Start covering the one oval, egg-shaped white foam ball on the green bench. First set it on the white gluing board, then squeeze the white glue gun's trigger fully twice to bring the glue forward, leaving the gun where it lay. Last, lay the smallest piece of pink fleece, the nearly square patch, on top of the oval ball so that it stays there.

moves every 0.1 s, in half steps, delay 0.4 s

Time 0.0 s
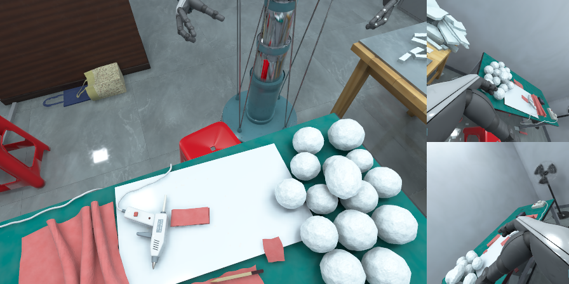C556 R492592411571527435433497426096t515488623i521606624m504606625e468525501 L604590427407521469462459583096t515512623i521394624m504394625e666531516

hold
R508500490498496504500 L503498489
R520498479494490513500 L509494472501496497500
R532498464489486521500 L512492458500494496500
R540498458487482524500 L515490451500494496500
R544498453486480527500 L517490450500494496500
R546496452487480529500 L516490449500494496500
R546496452485480530500 L514490450500494496500
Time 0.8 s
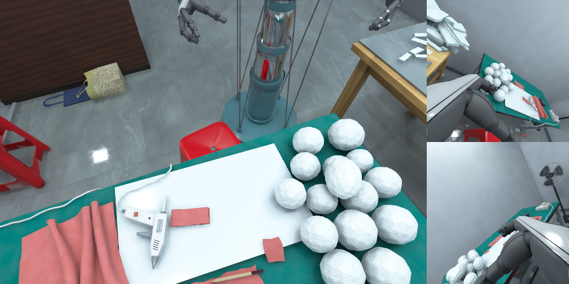C556 R495591408572529438437491423096t515488623i521606624m504606625e468526500 L605589423408522467460459582096t515512623i521394624m504394625e666531514

R546496452485478530500 L514490450500492496500
R547496451485478530500 L517490450501492495500
R547496451486480527500 L516488449501494495500
R546496452486480527500 L516488449500494496500
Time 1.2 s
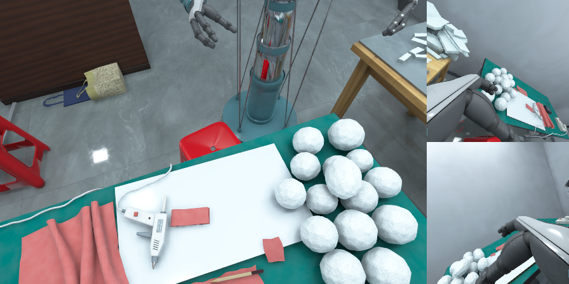C556 R505591398574538445453471417096t515488623i521606624m504606625e468531493 L608587412410525463456461581096t515512623i521394624m504394625e667532507

R546496452485478530500 L516490449500494496500
R547496454485478530500 L514490450500492496500
R549498452487480529500 L516490449500492496500
R549498452486480527500 L516490449500494496500
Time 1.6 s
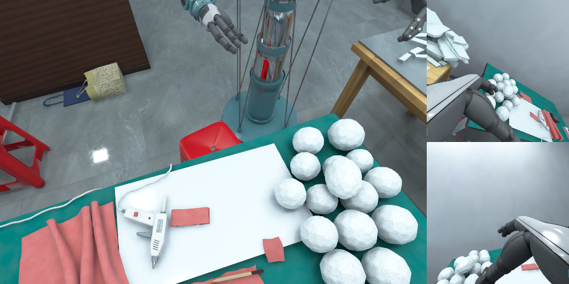C556 R515591388573548451474454415096t515488623i521606624m504606625e468535484 L612585401413528459451462578096t515512623i521394624m504394625e667532500

R549496452484478528500 L517490450500494496500
R547496451485478530500 L514490450500494496500
R546496452487480529500 L514490450501494495500
R547496454486480527500 L516490449501492495500
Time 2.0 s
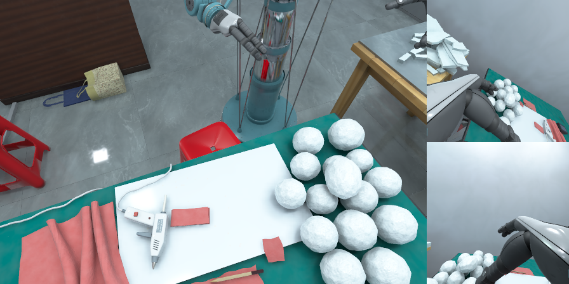C556 R525591378569558457498442419096t515488623i521606624m504606625e468538473 L615583390416531454445464576096t515512623i521394624m504394625e667532493

R549496452485480530500 L516490449500492496500
R549496452485478530500 L516488449500494496500e496488458
R550496454487478529500 L514488450500494496500e495484456
R550498454486480527500 L515490451500494496500
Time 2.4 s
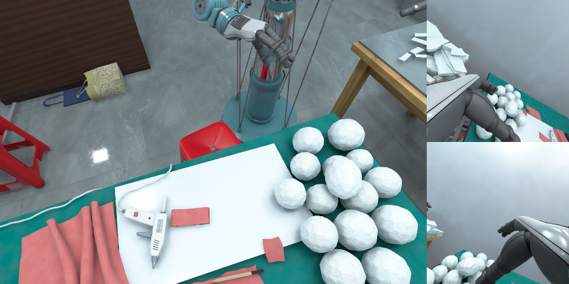C556 R535590368562568460523435427096t515488623i521606624m504606625e468539459 L619581379420534451441466573096t515512623i521394624m504394625e666530484

R549496452484480528500 L515492451500494496500
R550496454485478530500 L514492457500494496500
R549496452487478529500 L511492463501494497500
R549498452487480529500 L506494475501496497500
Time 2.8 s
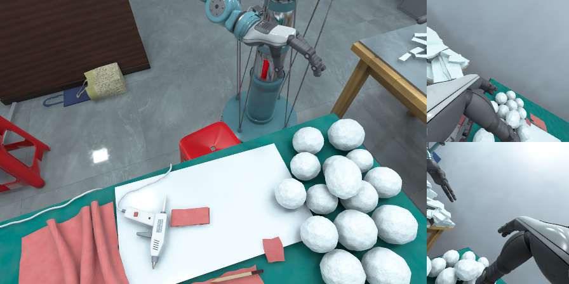C556 R545590358552576461548436440096t515488623i521606624m504606625e470538443 L622579368423536447437468570096t515512623i521394624m504394625e665528475

R550498454486480527500 L504498488
R549496457486480527500
R545496459486480527500
R540498462488482526500
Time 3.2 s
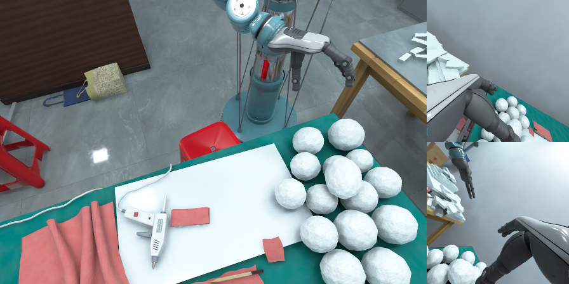C556 R555590347542581459569443456096t515488623i521606624m504606625e475533426 L625577359426538444433469568096t515512623i521394624m504394625e662526468

R538498466490484522500
R531498470491486520500
R527498475493488516500
R520500483494492510500
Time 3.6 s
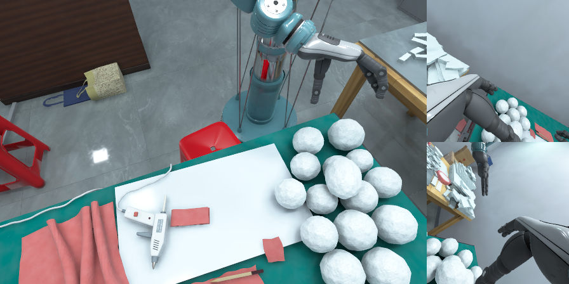C556 R565589338531584456585454473096t515488623i521606624m504606625e484526411 L625577358427538444433470568096t515512623i521394624m504394625e661526466

R509500492
hold
hold
hold
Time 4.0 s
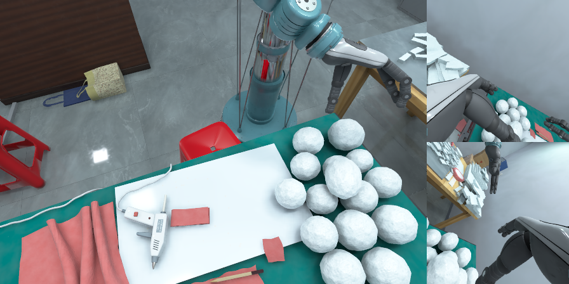C556 R571589332525585453592465485096t515488623i521606624m504606625e495519402 L625577358427538444433470568096t515512623i521394624m504394625e661526466

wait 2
R500498500e493502497 L500498500e505504501
Re490502494 Le510506501
Re488502491 Le510508501
Re488502491 Le510508501
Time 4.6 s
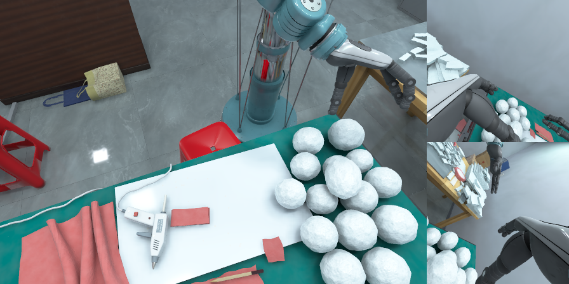C556 R571589331524585453593465485096t515488623i521606624m504606625e497519401 L625577358427538444433470568096t515512623i521394624m504394625e661526467

Re488504491 Le513510502
Re485504490 Le513512502
Re484502489 Le514514501
Re485502486 Le514514501
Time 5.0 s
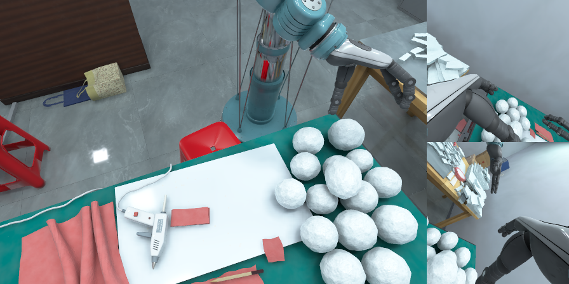C556 R571589331524585453593465485096t515488623i521606624m504606625e495519400 L625577358427538444433470568096t515512623i521394624m504394625e663527467

R500498500e485502486 Le517516501
Re484502484 L498498501e516516500
Re484502484 Le517518501
Re485500483 Le518520499
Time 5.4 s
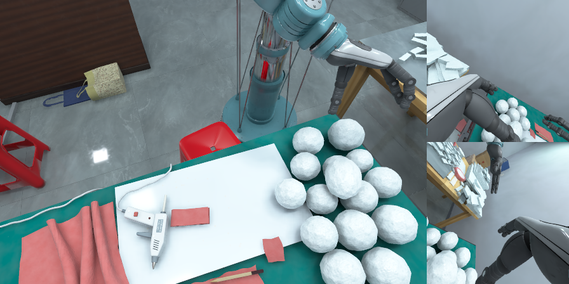C556 R571589331524585453593465485096t515488623i521606624m504606625e492520398 L625577358427538444433470568096t515512623i521394624m504394625e665529467

Re485500483 Le518520499
Re485500483 Le518522499
Re487498482 Le518522499
Re490498483 Le519522496
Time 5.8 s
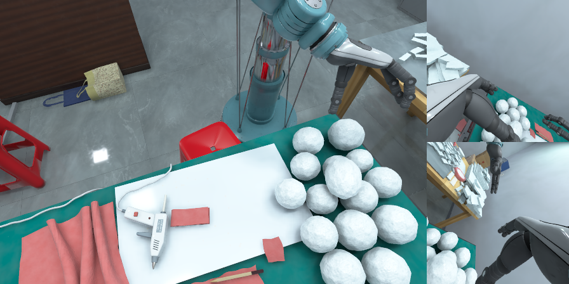C556 R571589331524585453593465485096t515488623i521606624m504606625e489521395 L625577359427538444433470567096t515512623i521394624m504394625e669533467

Re490498483 Le517522497
Re491498485 Le517524497
Re492500486 Le517524497
Re493500488 Le516524495
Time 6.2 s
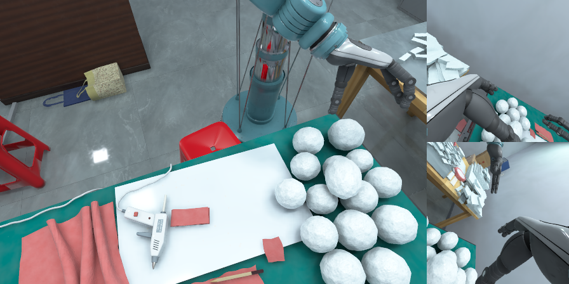C556 R571589331524585452593466485096t515488623i521606624m504606625e486521391 L625577358427538444433470567096t515512623i521394624m504394625e673538467

Re493500488 Le516524495
Re494500490 Le515524494
Re494500490 Le515524494
Re495500491 L500498500e515524494
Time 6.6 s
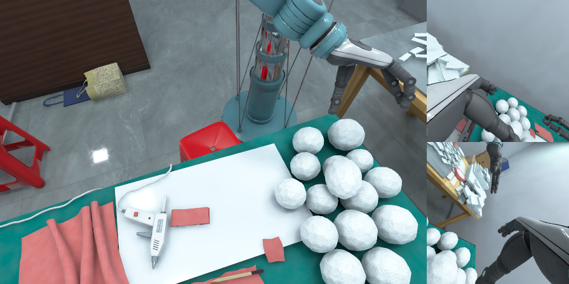C556 R571589331524585453593465485096t515488623i521606624m504606625e484521388 L625577358427538444433470568096t515512623i521394624m504394625e676543466

Re495500491 Le514524492
Re496500493 Le512526493
Re497500495 Le512526493
Re497500495 Le511524491
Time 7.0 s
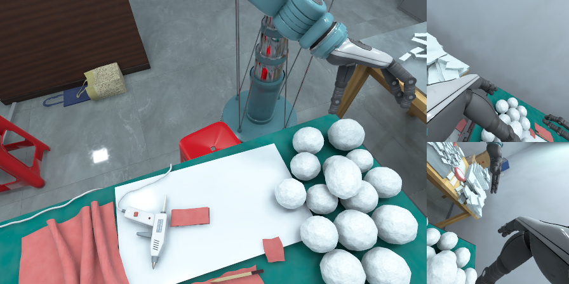C556 R571589331524585453593465485096t515488623i521606624m504606625e482521386 L625577358427539444433470567096t515512623i521394624m504394625e679548465

Re498500497 Le511524491
Re498500497 Le511522491
Re498502497 Le511522491
Re499502498 Le510524489
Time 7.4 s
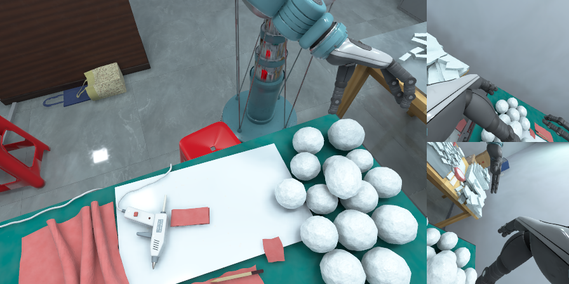C556 R571589331524585453593465485096t515488623i521606624m504606625e481521384 L625577358427539444433470567096t515512623i521394624m504394625e682554464

Re499502498 Le510524489
Re500502500 Le510524489
Re500502500 L500500500e509524488
Re501502502 Le509524488
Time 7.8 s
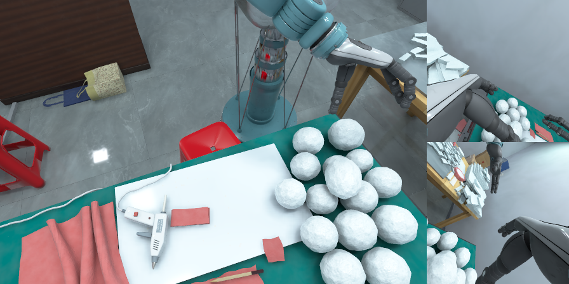C556 R571589331524585453593465485096t515488623i521606624m504606625e480521384 L625577358427538444433470568096t515512623i521394624m504394625e685558462

Re501502502 L500502500e509522488
R500502500e502502503 Le509520488
Re502502503 Le507518489
Re502502503 Le506516490
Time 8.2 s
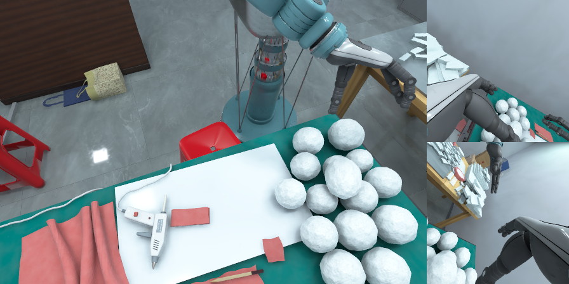C556 R571589331524585453593465485096t515488623i521606624m504606625e480522384 L625577358427539444433470568096t515512623i521394624m504394625e687564459

Re501502502 Le505514492
Re501502502 L500502500e503512493
R500502500e501502502 Le503510493
Re501502502
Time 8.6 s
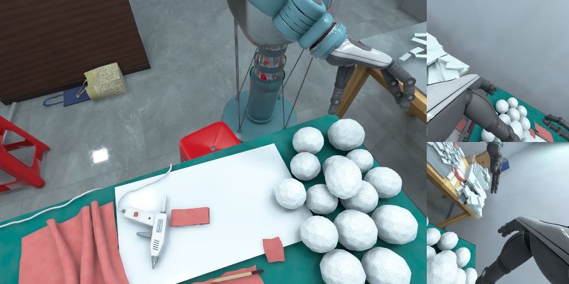C556 R571589331524585453593465485096t515488623i521606624m504606625e480522384 L625577358427538444433470568096t515512623i521394624m504394625e689568457

hold
Re501502502 L502502499e501506497
hold
hold
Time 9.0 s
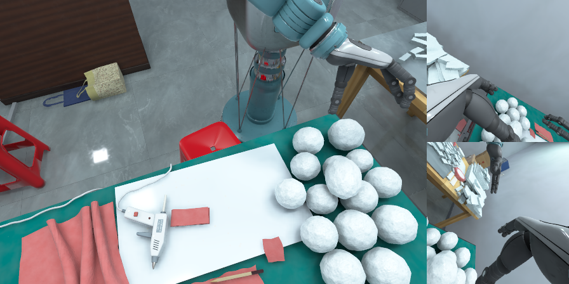C556 R571589331524585453593465485096t515488623i521606624m504606625e480523385 L625577359427538444433470568096t515512623i521394624m504394625e689571455

hold
L498502501
hold
hold
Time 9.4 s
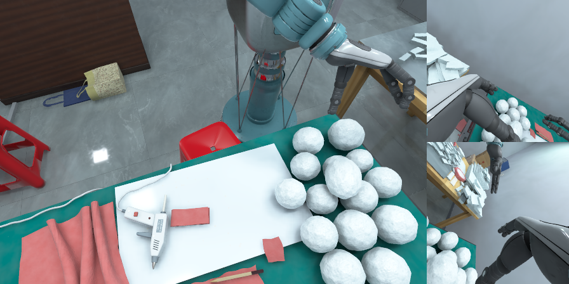C556 R571589331524585453593465485096t515488623i521606624m504606625e480523385 L625577358427538444433470568096t515512623i521394624m504394625e690572455

E501498
E510481
L500500500 E525452
E541421
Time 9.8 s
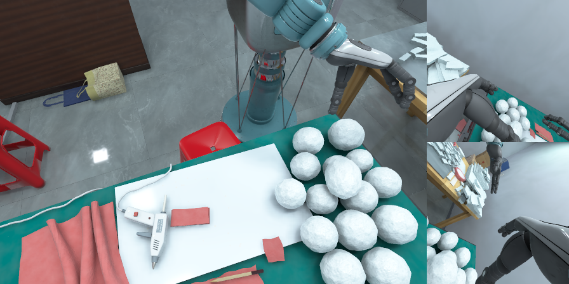C556 R571589331524585453593465485096t515488623i521606624m504606625e480523385 L625577358427538444433470568096t515512623i521394624m504394625e690572455

E552400
E553398
E544416
E527448
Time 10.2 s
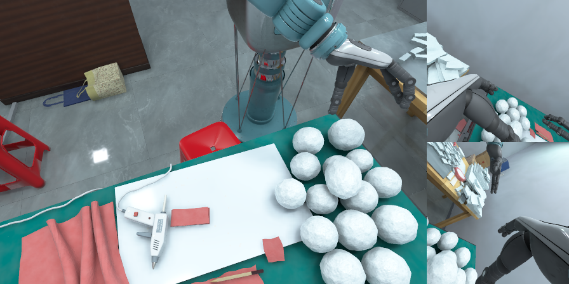C556 R571589331524585453593465485096t515488623i521606624m504606625e480523385 L625577358427538444433470568096t515512623i521394624m504394625e690572455

hold
hold
hold
hold
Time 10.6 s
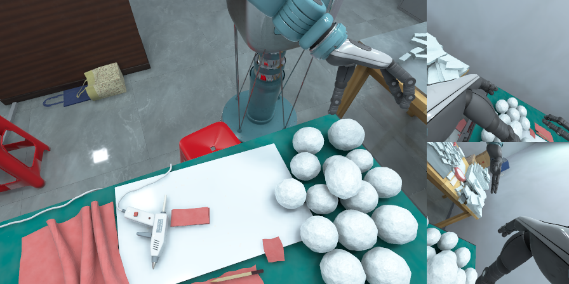C556 R571589331524585453593465485096t515488623i521606624m504606625e480523385 L625577358427538444433470568096t515512623i521394624m504394625e690572455

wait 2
R500522500
R498544500
R498562499
R498568499
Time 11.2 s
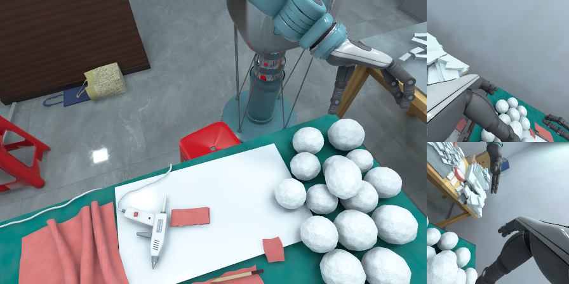C556 R571589331524585453593465485096t515488623i521606624m504606625e480523385 L625577358427538444433470568096t515512623i521394624m504394625e690572455

R498568499500502500500
R498566499
R498560499
R496552499
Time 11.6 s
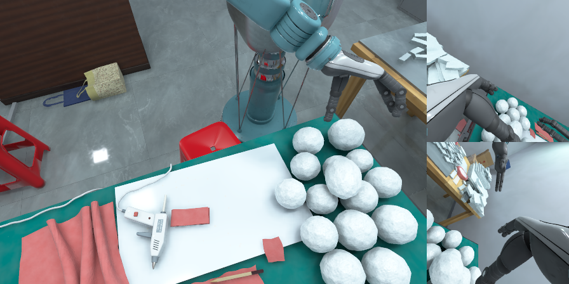C556 R571597331524585453593466485096t515488623i521606624m504606625e479530383 L625577358427538444433470568096t515512623i521394624m504394625e690572455

R498544500
R498536500500502498500
R500522500
hold
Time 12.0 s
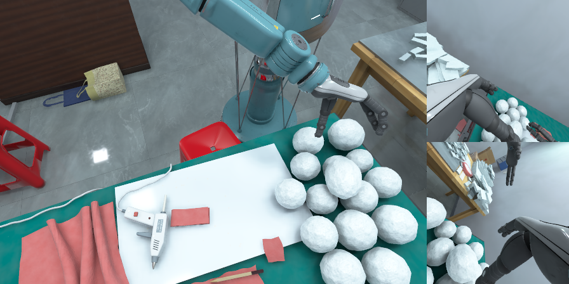C556 R571611331523585453593466484096t515488623i521606624m504606625e478543380 L625577358427538444433470568096t515512623i521394624m504394625e690572455

hold
hold
hold
R506520490
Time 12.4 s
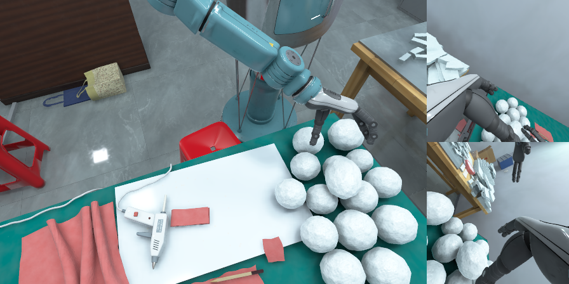C556 R570619331524585452592465484096t515488623i521606624m504606625e478551379 L625577358427538444433470568096t515512623i521394624m504394625e690572455

R511540479
R513556470
R517558467
R515556468
R516552472500500500500
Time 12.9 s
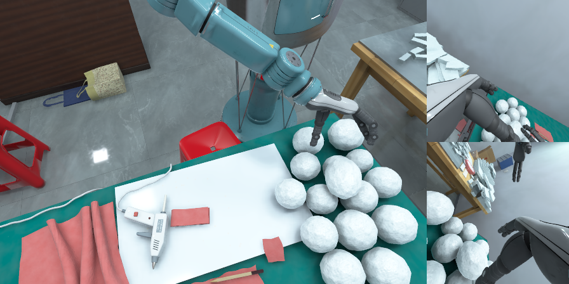C556 R571620330524585452592465484096t515488623i521606624m504606625e478552379 L625577358427538444433470568096t515512623i521394624m504394625e690572455

R513546476
R509540479
R508530482
R507524486
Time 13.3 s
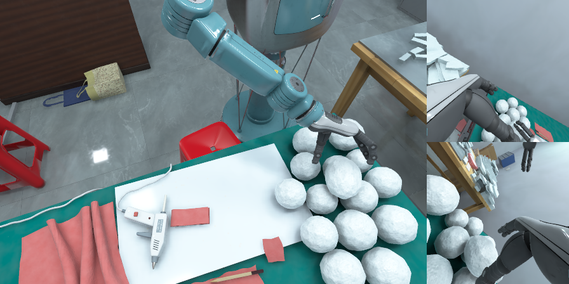C556 R574632323524585453592465484096t515488623i521606624m504606625e484564377 L625577358427538444433470568096t515512623i521394624m504394625e690572455

R504512493
hold
hold
R500500500
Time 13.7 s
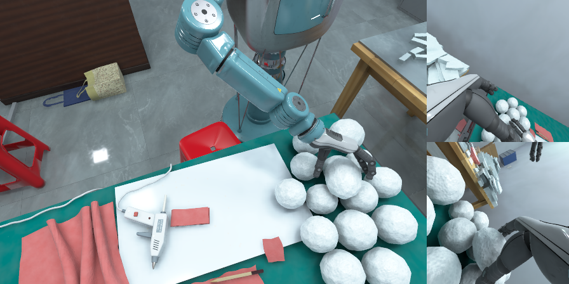C556 R576640319524585453592465484096t515488623i521606624m504606625e489573377 L625577358427538444433470568096t515512623i521394624m504394625e690572455

Rt500502501i500498501m500497500
Rt500508501i500492501m500492500
Rt500511501i500489501m500488500
Rt500512500i500488500m500488500
Rt500503500i500499500m500499500
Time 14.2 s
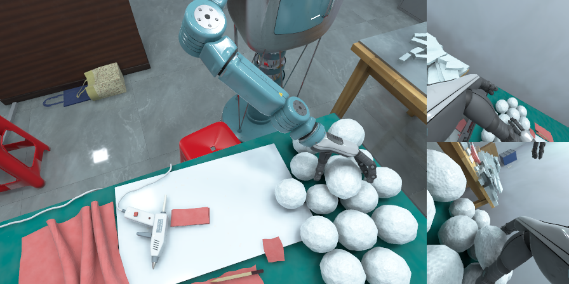C556 R577642318524585453592465484096t515488623i521606624m504606625e490575377 L625577358427538444433470568096t515512623i521394624m504394625e690572455

Rt500506501i500497501m500501500
Rt500510501i500495501m500500501
Rt500510501i500493501m500498500
R500498500t501510501i500492501m500496500
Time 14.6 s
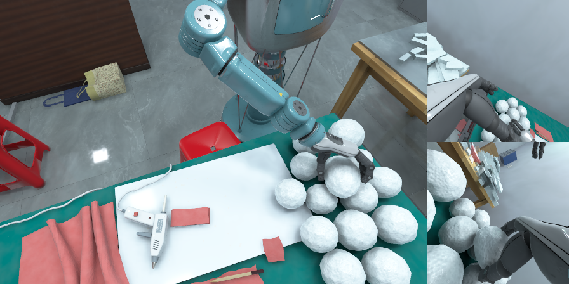C556 R577642318524585453592465484080t515499624i521594625m504593625e490575377 L625577358427538444433470568096t515512623i521394624m504394625e690572455

R500488500i499491500
R500474500
R498462500t501509500m500498500
R494454499m500498500
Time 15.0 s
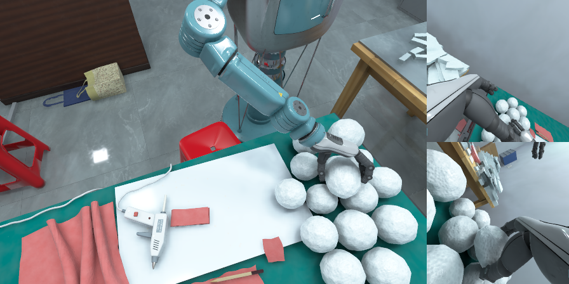C556 R577642318524585453592465484077t515502625i521594626m504594626e490575377 L625577358427538444433470568096t515512623i521394624m504394625e690572455

R490448500
R488446501502500500500t500509500i500492501m500497500
R486452501
R485460499m500497500
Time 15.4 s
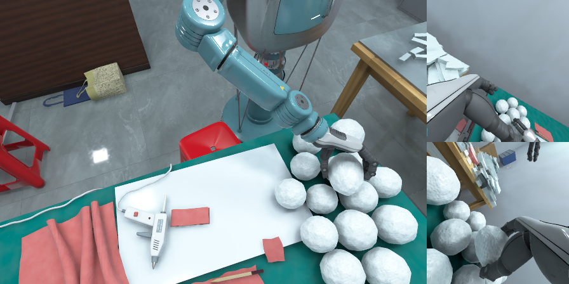C556 R577636318524585452592465484073t515504625i521592625m504592626e489570376 L625577358427538444433470568096t515512623i521394624m504394625e690572455

R492476500t500506500i500495500m500498500
Rt500504500i500496500m500499500
Rt500503500i500497500
Rt500501500i500498500m500501500
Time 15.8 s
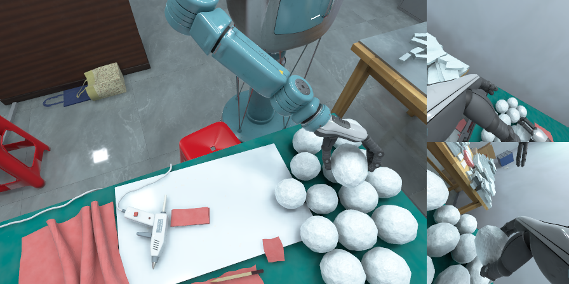C556 R574625318524585453592465483070t515505625i521590626m504590626e486559376 L625577358427538444433470568096t515512623i521394624m504394625e690572455

R496500499500502500500t501500500i500499500
R482500500500512500500
R466502502500522500500i499500500m500501500e479488507
R451502503500530500500t499500500e472486511
R445502503500534498500i500501500e468488514
